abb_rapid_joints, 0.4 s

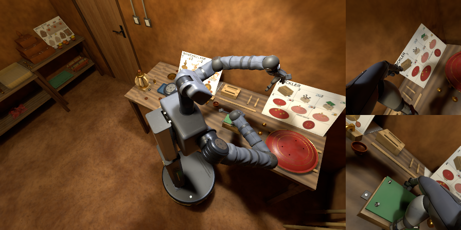R joints 58 27 -83 117 27 -76 61, 450 18 80, 4 0 -100, 87 48 3, 89, tips 15 -7 124, 23 97 125, 6 98 125, -10 43 56, -22 42 51. L joints 102 3 -71 71 61 -97 62, 608 -55 412, 0 0 -100, -100 0 0, 96, tips 15 12 123, 21 -106 124, 4 -106 125, -13 -107 122, -28 -104 102. Torso joints 671. Base. Camera -174 -471 1165, 17 57 -80, 89 -44 -12
T_ROB_R: MoveAbsJ [57.9,26.5,-83.4,117.4,26.7,-76.1,61.1], vmax, fine, tool0;
T_ROB_R: g_MoveTo 89.3;
T_ROB_R: Set_thumb [14.6,-6.7,123.9];
T_ROB_R: Set_index [23.0,97.3,125.3];
T_ROB_R: Set_middle [6.1,97.9,125.2];
T_ROB_R: Set_ring [-10.3,42.6,56.1];
T_ROB_R: Set_little [-22.0,41.6,51.1];
T_ROB_L: MoveAbsJ [102.3,3.2,-71.0,71.0,60.8,-97.1,61.9], vmax, fine, tool0;
T_ROB_L: g_MoveTo 96.0;
T_ROB_L: Set_thumb [15.1,12.0,123.1];
T_ROB_L: Set_index [21.1,-105.7,124.2];
T_ROB_L: Set_middle [4.0,-106.2,125.3];
T_ROB_L: Set_ring [-12.5,-106.9,121.6];
T_ROB_L: Set_little [-28.1,-104.4,102.2];
Set_torso [670.9];
Set_base [0.0,0.0,0.0];

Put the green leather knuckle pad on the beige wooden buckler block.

T_ROB_R: MoveAbsJ [57.8,26.6,-83.5,117.4,26.6,-76.0,61.1], vmax, fine, tool0;
T_ROB_R: g_MoveTo 96.0;
T_ROB_R: Set_thumb [14.4,-12.6,122.7];
T_ROB_R: Set_index [23.2,101.6,124.8];
T_ROB_R: Set_middle [6.0,103.8,125.0];
T_ROB_R: Set_ring [-10.6,42.1,56.0];
T_ROB_R: Set_little [-21.6,41.5,51.0];
